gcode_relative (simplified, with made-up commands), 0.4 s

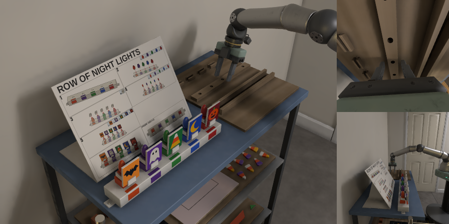R 684 -273 902, 15 30 -94, -90 44 0, 46. Base. Camera 493 1015 1703, 24 -76 -61, -95 -30 0

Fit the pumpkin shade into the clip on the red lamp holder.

G91 G1 X-28.1 Y11.8 Z56.3 A0.0 B0.0 C0.0 S74.0
